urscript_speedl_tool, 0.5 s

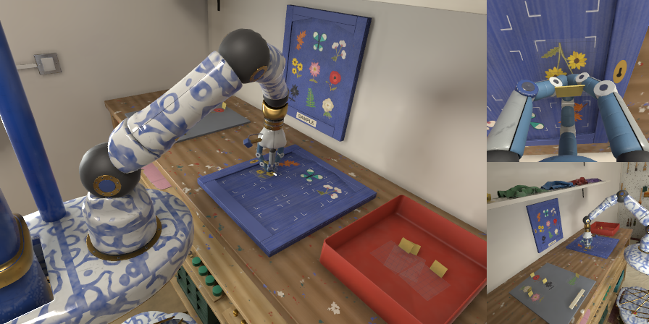R 104 561 865, 0 100 1, -2 -1 100, 0, tips 0 -7 145, 6 2 145, -7 4 146. Base. Camera 593, 2 53 85, 100 -3 0

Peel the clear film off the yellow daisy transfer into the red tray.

speedl(in_tool([-0.001, 0.005, 0.007, 0.26, 0.35, -0.04]), a=5)
rq_move(222)
set_thumb([0.000, 0.000, 0.000])
set_index([-0.002, 0.003, 0.000])
set_middle([0.002, 0.001, -0.002])
set_base([0.000, 0.000, 0.000])
